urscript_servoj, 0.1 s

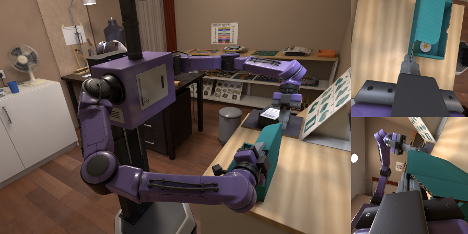R joints 55 42 119 74 -5 -72 -11, 591 -89 182, 5 100 -1, 47 -3 -88, 8. L joints 88 35 93 69 -40 -87 -38, 626 121 161, 3 -53 -85, -100 4 -6, 2. Torso joints 719. Base. Camera 678 -673 573, -50 75 -44, 85 53 -7
servoj([0.9616, 0.7292, 2.0846, 1.2909, -0.0788, -1.2554, -0.1942]) # right
rq_move(235) # right
servoj([1.5413, 0.6165, 1.6303, 1.1966, -0.7025, -1.5181, -0.6652]) # left
rq_move(249) # left
set_torso([0.719])
set_base([0.000, 0.000, 0.0000])

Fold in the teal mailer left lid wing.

servoj([1.0381, 0.7870, 2.0028, 1.3396, 0.0036, -1.2387, 0.1229]) # right
rq_move(177) # right
servoj([1.5420, 0.6137, 1.6283, 1.1931, -0.7021, -1.5211, -0.6616]) # left
rq_move(254) # left
set_base([0.000, 0.000, -0.0001])
